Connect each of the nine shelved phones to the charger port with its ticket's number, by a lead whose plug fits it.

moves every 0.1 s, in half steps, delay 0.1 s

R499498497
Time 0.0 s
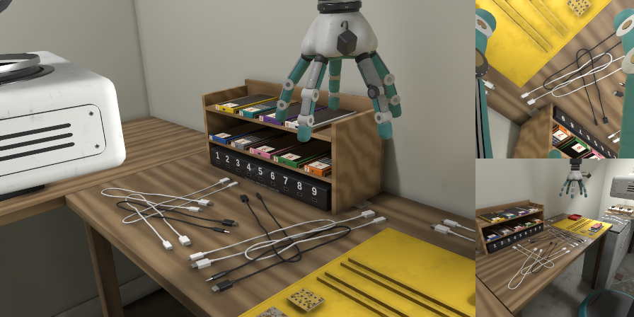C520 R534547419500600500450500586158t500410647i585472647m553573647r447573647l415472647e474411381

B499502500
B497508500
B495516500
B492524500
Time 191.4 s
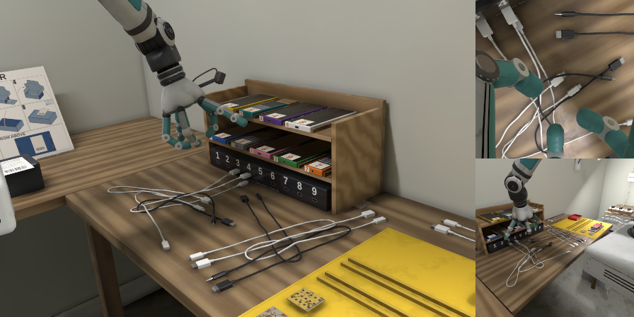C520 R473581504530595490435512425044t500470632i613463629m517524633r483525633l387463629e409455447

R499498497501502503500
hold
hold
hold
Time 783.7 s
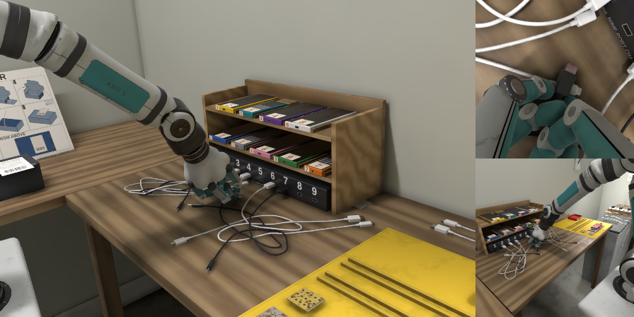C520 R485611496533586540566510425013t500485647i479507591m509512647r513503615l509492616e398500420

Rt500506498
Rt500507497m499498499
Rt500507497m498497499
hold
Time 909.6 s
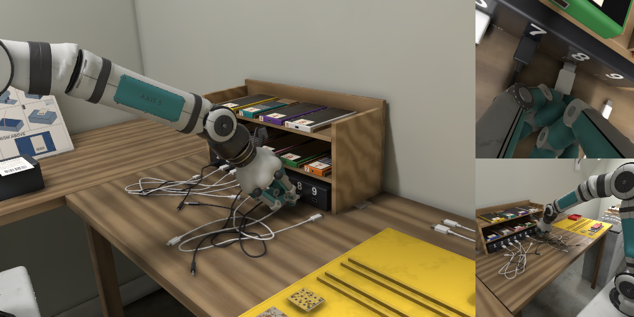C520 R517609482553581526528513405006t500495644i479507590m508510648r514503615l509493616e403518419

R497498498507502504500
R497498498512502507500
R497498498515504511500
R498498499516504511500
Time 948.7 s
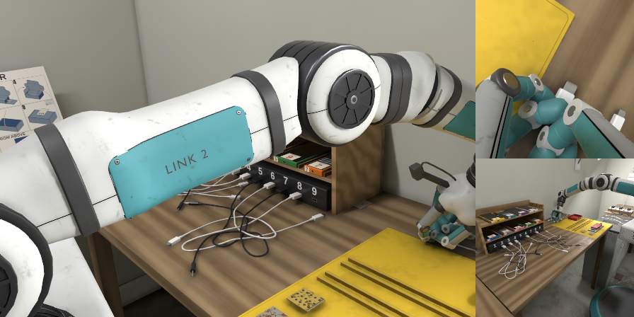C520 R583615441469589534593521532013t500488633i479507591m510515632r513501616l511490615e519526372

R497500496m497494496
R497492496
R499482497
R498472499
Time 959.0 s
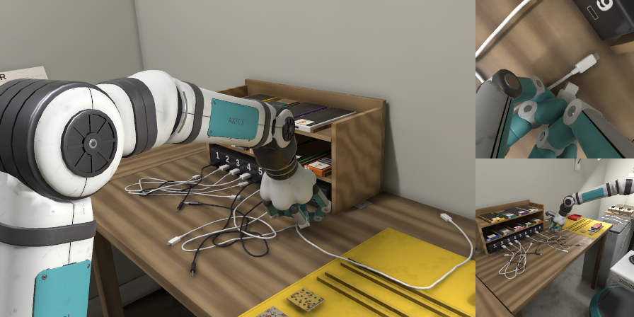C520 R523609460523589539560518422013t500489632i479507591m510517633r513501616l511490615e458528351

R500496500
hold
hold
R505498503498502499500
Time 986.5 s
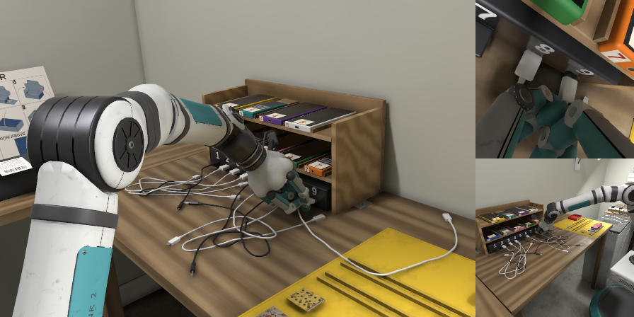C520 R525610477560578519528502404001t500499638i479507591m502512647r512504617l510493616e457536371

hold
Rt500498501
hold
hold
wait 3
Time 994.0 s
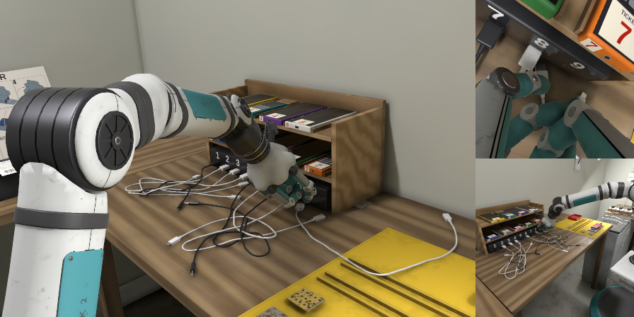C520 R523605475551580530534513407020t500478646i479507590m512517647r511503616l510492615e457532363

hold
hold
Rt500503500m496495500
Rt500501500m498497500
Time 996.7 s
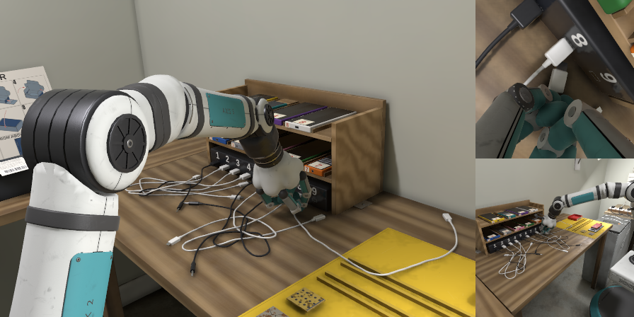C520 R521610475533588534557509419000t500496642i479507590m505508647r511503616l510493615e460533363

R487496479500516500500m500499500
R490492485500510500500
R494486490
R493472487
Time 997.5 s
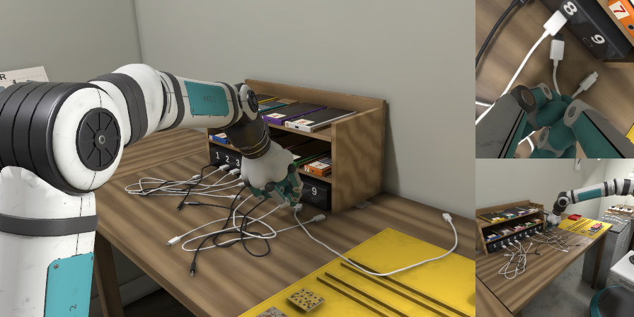C520 R517602467536588531549509414001t500496643i479507590m505508648r511503616l510493615e455529356

hold
hold
Rt500501500
Rt500497500m506508501
Rt500482504
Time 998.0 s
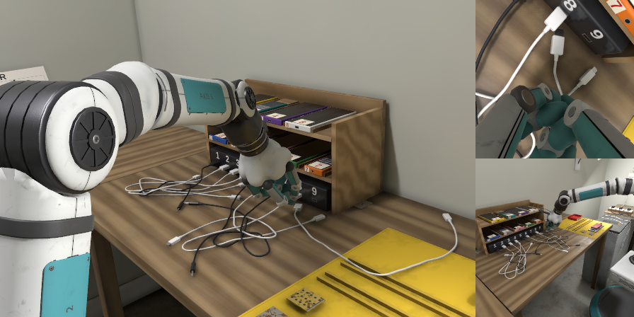C520 R516601466536588530549509414001t500496644i479507590m506508648r511503616l510493615e455528354

Rt500482504m506508501
Rt500482503m503504499
Rt500482501
Rt500482500
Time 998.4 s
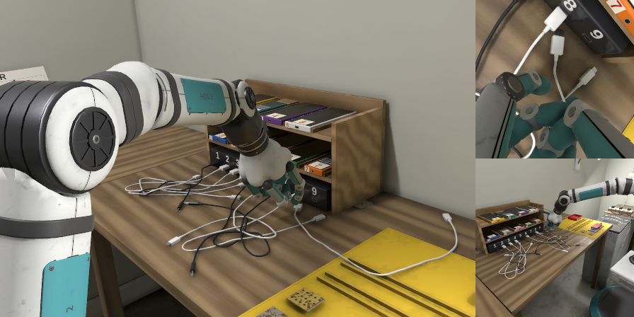C520 R516601466536588530549509414020t500478647i479507590m511516648r511503616l510492615e455528354

Rt500482499
Rt500487498
Rt500494497
Rt500500497
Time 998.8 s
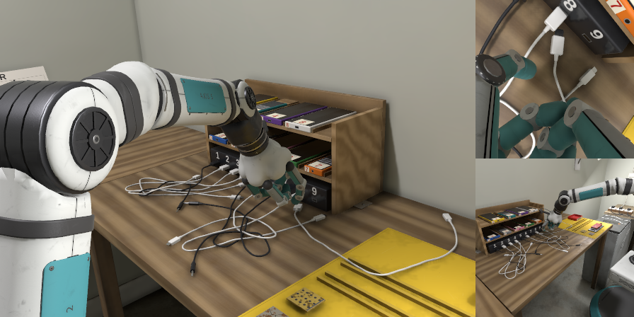C520 R516601466536588530549509414035t500455646i479507590m512517647r511503616l510492615e455528354

Rt500504497
Rt500504497
hold
Rt500489500
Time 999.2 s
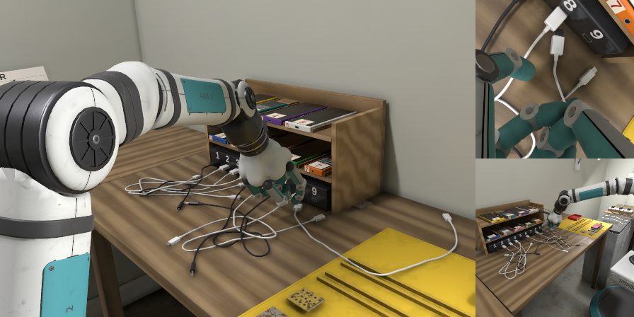C520 R516601466536588530549509414033t500458643i479507590m512517647r511503616l510492615e455528354

Rt500511499
Rt500522499
Rt500523499
Rt500511500
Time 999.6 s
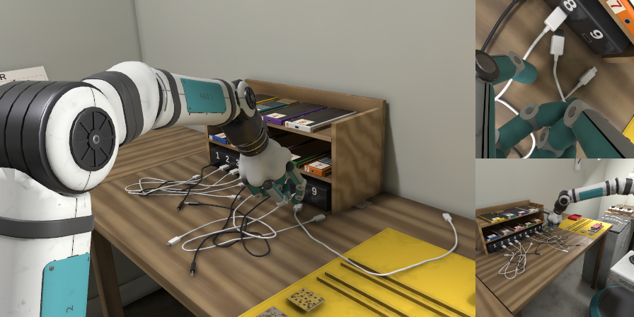C520 R516601466536588530549509414028t500466642i479507590m512517647r511503616l510492615e455528354

Rt500502501
Rt500499502
Rt500498502
Rt500498502
Rt500497502
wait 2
Rt500513503m494491500
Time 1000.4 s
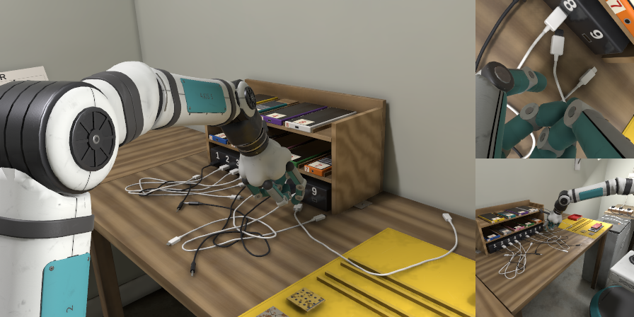C520 R516601466536588530549509414023t500473645i479507590m512517647r511503616l510492615e455528354

hold
Rt500516500m494491499
hold
Rt500506498
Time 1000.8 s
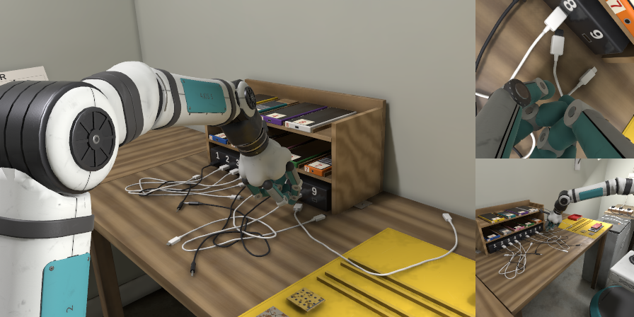C520 R516601466536588530549509414005t500490647i479507590m506508647r511503616l510492615e455528354

Rt500503499
Rt500502499
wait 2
R505502507500496500500
R511508517500490500500
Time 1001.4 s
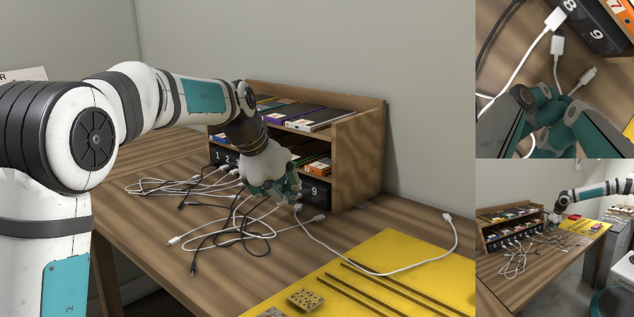C520 R516601467536588530550509414002t500493646i479507590m505507647r511503616l510493615e455528354

R518516529500484500500
R525520537500480500500
R525520541500478500500
R522520538500480500500
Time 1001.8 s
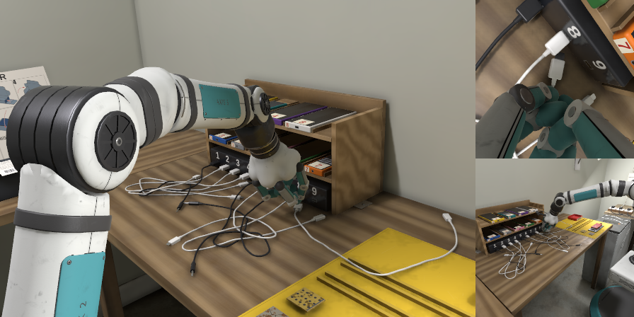C520 R521605474532588534560509421002t500493646i479507590m505507647r511503616l510492615e458531360

R514518524503486499500
R508514511503492499500
R502510501
R498506495
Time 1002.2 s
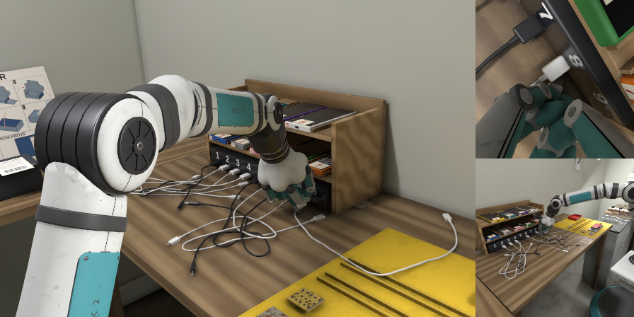C520 R524609479529588537567509427002t500493646i479507590m505507647r511503616l510493615e462534366

R493506487500506500500t500504496
R490504481500512500500t500505495
R487504474500516500500t500505495
R486502472499518502500t500506494
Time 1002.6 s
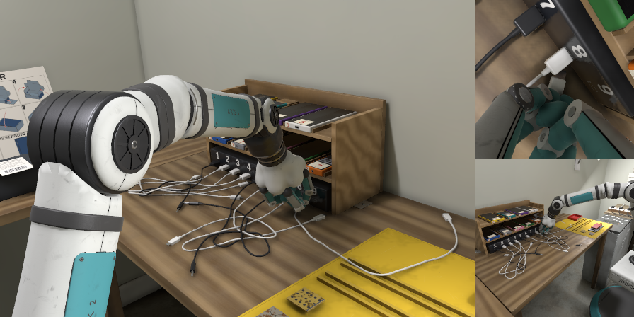C520 R522610477531588536563509423001t500495643i479507590m505508647r511503616l510493615e461533364

R486496472500520500500t500503498
R489494475500518500500t500500501
R491492483500510500500t500500501
R496488491500504500500t500501500
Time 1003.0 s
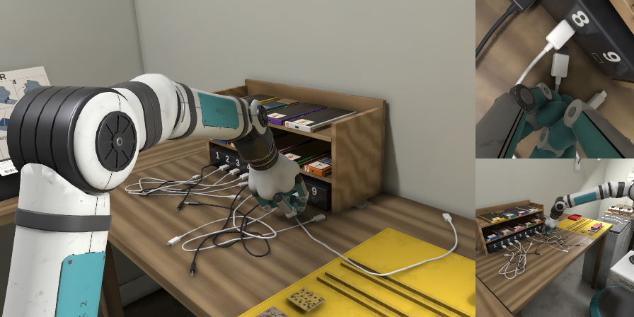C520 R520609471535588532552510415001t500496642i479507590m505508647r511503616l510493615e458531360

R493474487
R490460481t500501500
R486460476
R488470477
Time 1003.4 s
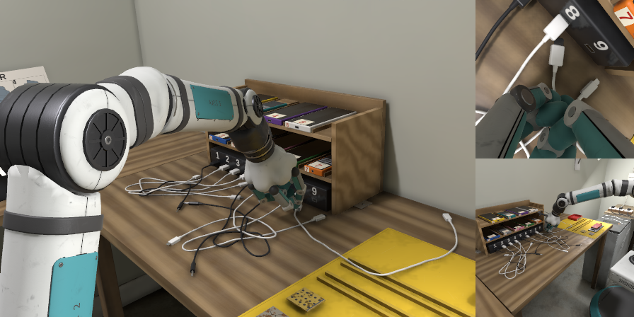C520 R518603468535588532552510415001t500496643i479507590m505508647r511503616l510493615e456529356

R493484484
hold
hold
hold
R499496497t500495500m506508501
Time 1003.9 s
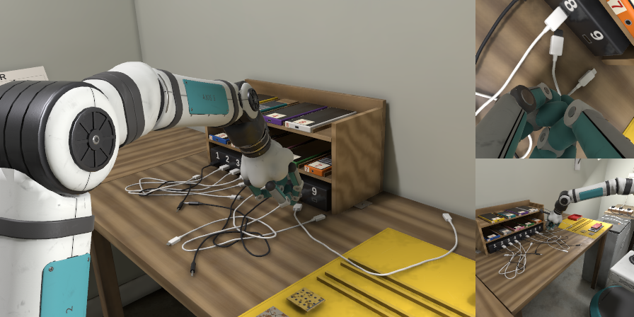C520 R517601466535588531552510415001t500496643i479507590m505508647r511503616l510493615e455528354

Rt500482504
Rt500482504m506508501
Rt500487501m504506499
Rt500496499
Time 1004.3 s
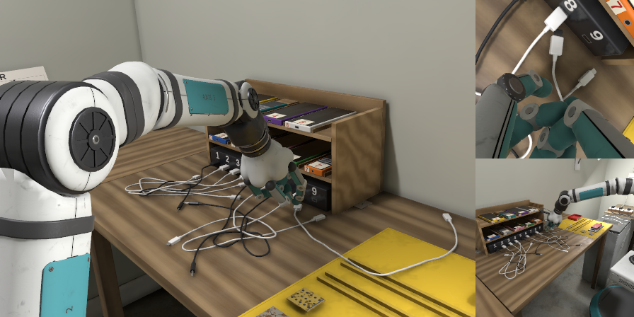C520 R517601466535588531552510415018t500480646i479507590m511516648r511503616l510492615e455528354

Rt500501497m502502499
Rt500504496
Rt500504496
hold
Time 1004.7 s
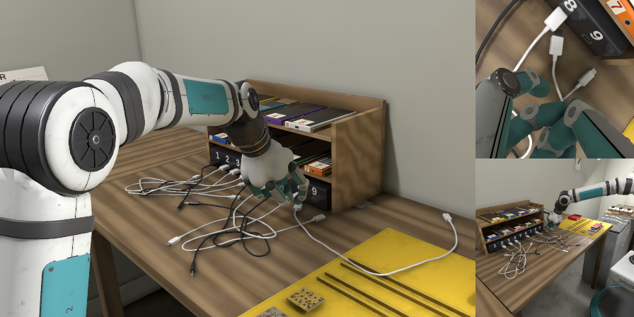C520 R517601466535588531552510415019t500482641i479507590m513518647r511503616l510492615e455528354

Rt500501498
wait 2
R505504507500494500500t500499500r499496497l502504497
R511510517501484498500t500499500
R517516528503476499500
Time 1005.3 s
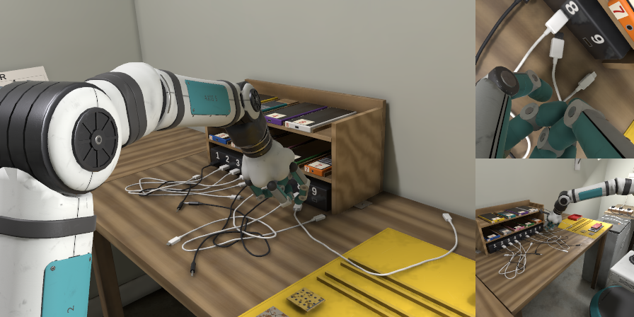C520 R518602468534588533555509417019t500482640i479507590m513518647r511503617l510492615e455529355

R521520532504470500500t500500499
R522524535504468500500t500501499r499496497
R519522531504470497500
R512520520503480499500t500502499
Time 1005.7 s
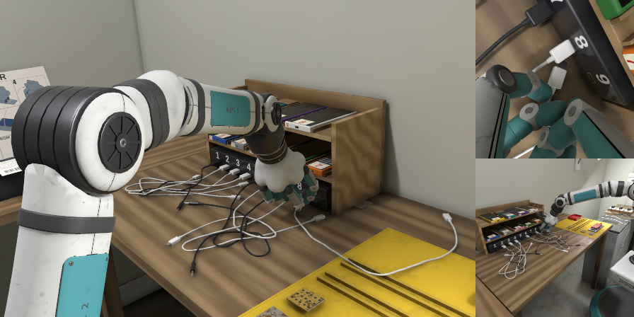C520 R522608476526587542574511433018t500482639i479507590m513518647r511504617l510492616e461532361

R505516507
R500512500503498499500t500501499
R499508497t500498500
R499502497500500500500
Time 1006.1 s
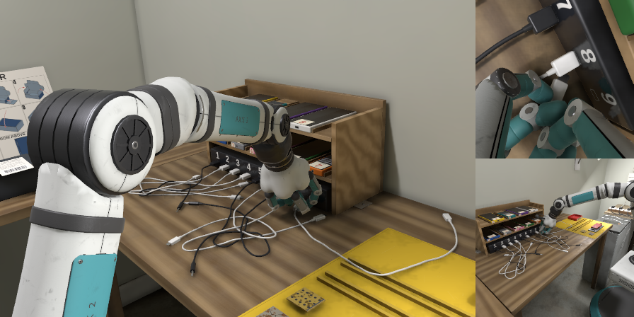C520 R523611478524586544576511436018t500483638i479507590m513518647r511504617l510492616e462532362

hold
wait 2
Rt500502502m499498500
hold
Rt500502502
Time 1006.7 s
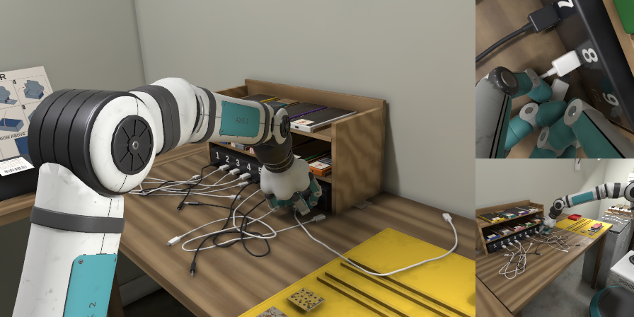C520 R523611478524587544576511436017t500483640i479507590m513517647r511504617l510492616e462533362

Rt500502502m498498500
Rt500503501
Rt500503501
Rt500504500m499498500
Rt500504500m499498500
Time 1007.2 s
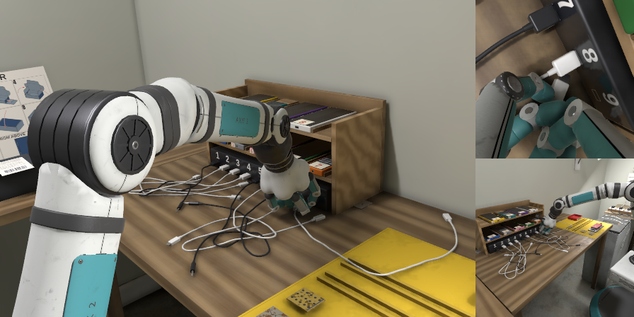C520 R523611478524587544576511436013t500486642i479507590m511515647r511504617l510492616e462533362

Rt500505499m499498500
Rt500505499m499498500
Rt500505499
Rt500505498
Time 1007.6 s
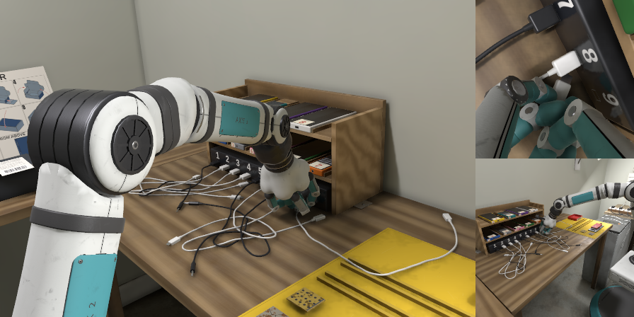C520 R523611478524587544576511436010t500490642i479507590m511515647r511504617l510492616e462533362

R499500497t500506498m498498500
R497500494500504500500t500506497
R493500487500508500500
R489500478500510500500t500506497
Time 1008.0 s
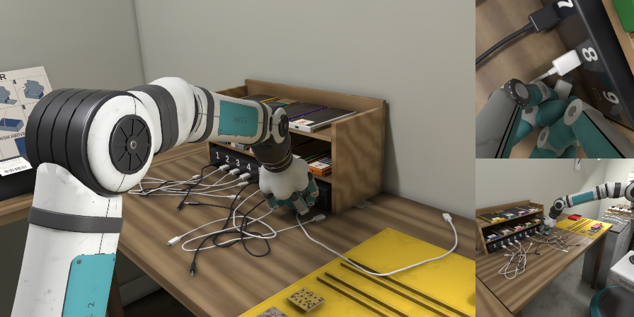C520 R522611477525586543574511434009t500494641i479507590m512516649r511504617l510492616e461532362

R487500474500514500500
R486500472500518500500
R487502474500518500500
R489498478500512500500
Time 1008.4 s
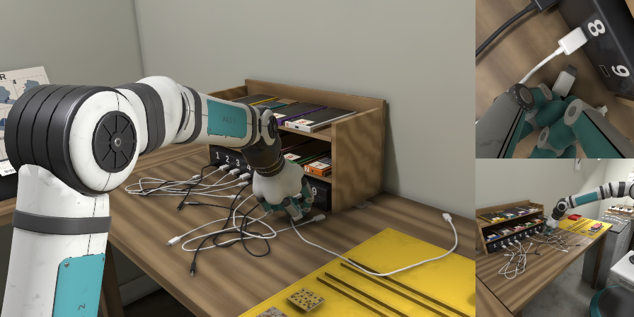C520 R520611472530586541567511427005t500498640i479507590m510514648r511504617l510492616e459530359

R493498484500508500500t500501499
R496496491500506500500
hold
hold
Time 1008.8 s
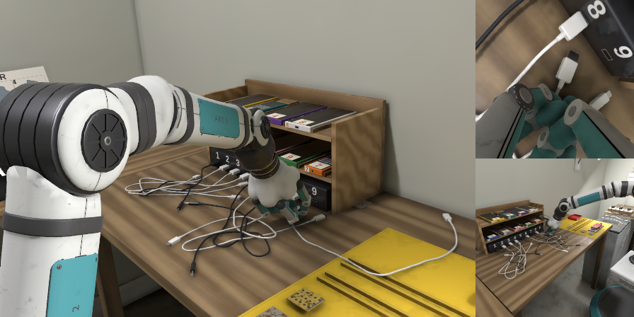C520 R519611469532586539563511423004t500498639i479507590m509513648r511504617l510492616e457529356

Rt500502499
R499498497t500500502r497485486l506513484
R495498493
R492498489t500500502
R488498484t500500502r498485486
R487498479t500500501
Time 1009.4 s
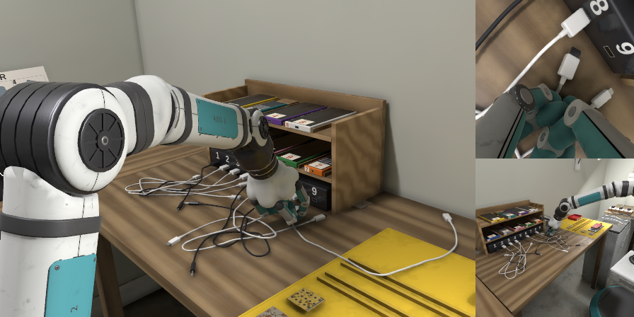C520 R518611468532586539563512423004t500497642i479507590m509513648r510503617l510493615e456529354

R485496478t500500501m499499500
R487494482t500500501
R492490489t500499501
R497482496
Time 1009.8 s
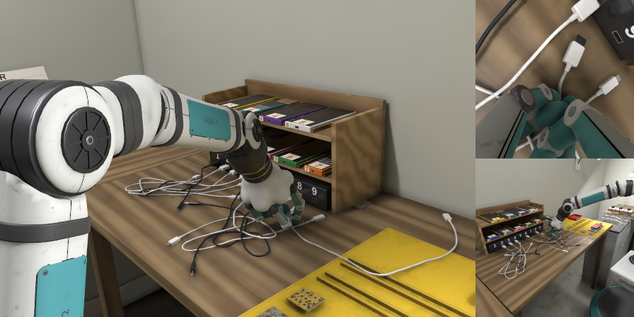C520 R515611465532586539563512423004t500495644i479507590m509512648r510503617l510493615e454527351

R499468497
R499456497t500500501
R497458496t500499501
R497466496
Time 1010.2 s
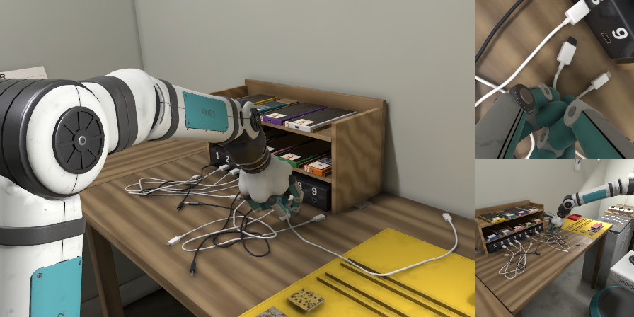C520 R515604464532586539563511423005t500494646i479507590m508512648r510503617l510493615e453527349

hold
R499494497
hold
hold
R501498498
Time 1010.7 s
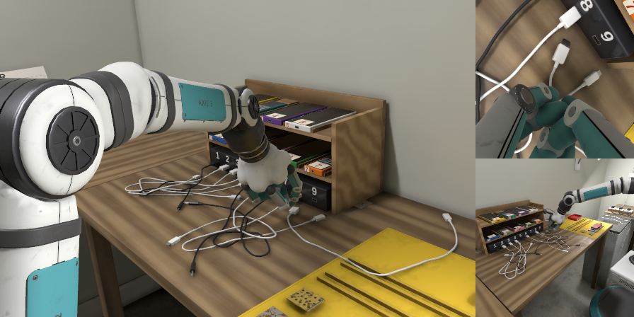C520 R515601464532586539563511423005t500493646i479507590m508512648r510503617l510493615e453527349

hold
Re502486505
R499500497e503476506
Re504470509
Re504468509
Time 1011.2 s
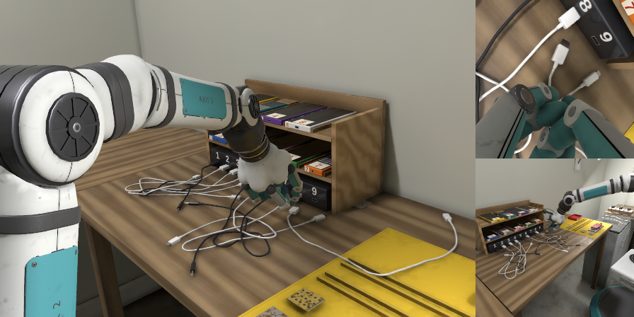C520 R515601464532586539563511423005t500493646i479507590m508512648r510503617l510493615e453524349

Re506466510
Re505464512
Re505466512
R499498497e505468512
